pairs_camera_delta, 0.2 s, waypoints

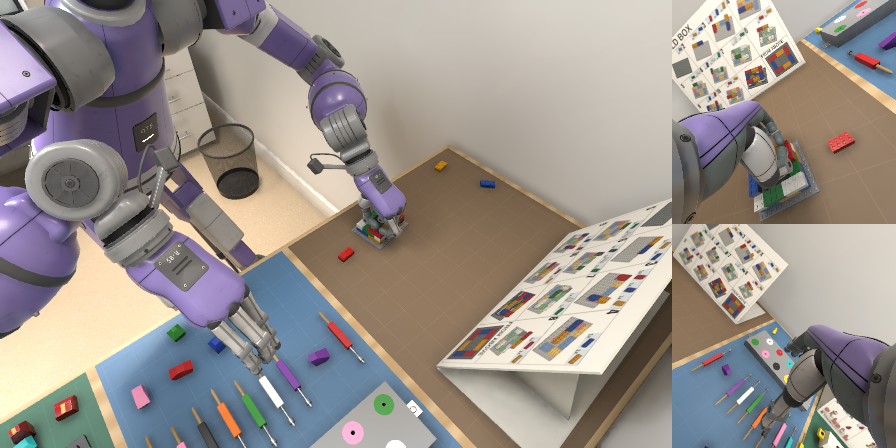R -125 117 479, 4 66 75, 85 37 -37, 96, tips 15 -12 123, 21 106 124, 4 106 125, -13 107 122. L 88 16 825, 4 67 74, -72 -49 49, 0, tips 18 -39 103, 19 -58 104, 7 -44 68, -10 -41 60. Base. Camera 655, -4 -66 -75

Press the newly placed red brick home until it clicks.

R: position x=+0 y=+0 z=+0 | L: position x=-1 y=+0 z=+1 rotation rx=+0.6 ry=-0.3 rz=+0.4 thumb thumb_x=+0 thumb_y=+1 thumb_z=+1 index index_x=+0 index_y=+1 index_z=+2 middle middle_x=+0 middle_y=+0 middle_z=-3 ring ring_x=+0 ring_y=-1 ring_z=-3 | base forward=+0 left=+0 turn_left=+0.0
